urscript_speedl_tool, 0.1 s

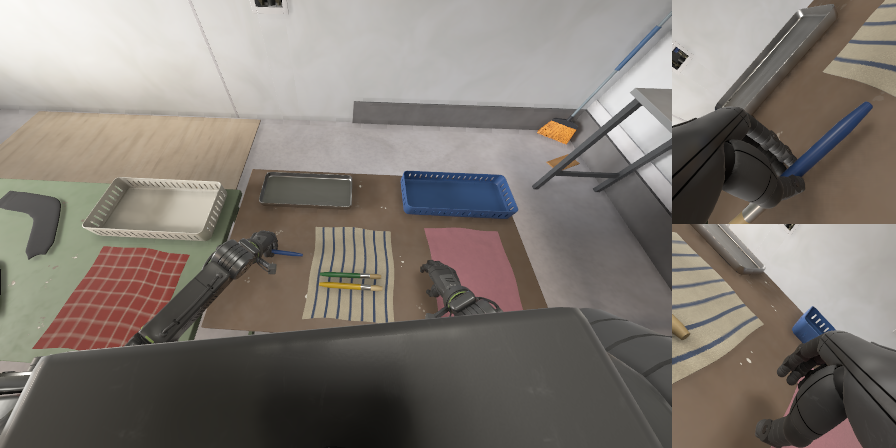R 252 619 173, -2 98 18, -7 -18 98, 45, tips 12 10 104, 18 68 106, 3 68 105, -10 69 102, -23 70 91. L -198 651 277, 0 100 2, -20 2 -98, 9, tips 14 -27 105, 17 -49 107, 3 -49 105, -10 -48 102, -23 -42 92. Base. Head -5 60. Camera 691, 0 87 50, 100 0 0

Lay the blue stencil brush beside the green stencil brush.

speedl(in_tool([0.000, 0.000, 0.000, 0.00, 0.00, 0.00]), a=5) # right
rq_move(112) # right
set_thumb([0.000, 0.000, 0.000]) # right
set_index([0.000, 0.000, 0.000]) # right
set_middle([0.000, 0.000, 0.000]) # right
set_ring([0.000, 0.000, 0.000]) # right
set_little([0.000, 0.000, 0.000]) # right
speedl(in_tool([0.001, 0.000, -0.010, 0.00, 0.00, 0.00]), a=5) # left
rq_move(255) # left
set_thumb([0.000, 0.000, 0.000]) # left
set_index([0.000, 0.000, 0.000]) # left
set_middle([0.000, 0.000, 0.000]) # left
set_ring([0.000, 0.000, 0.000]) # left
set_little([0.000, 0.000, 0.000]) # left
set_base([0.000, 0.000, 0.00])
set_head([0.00, 0.00])
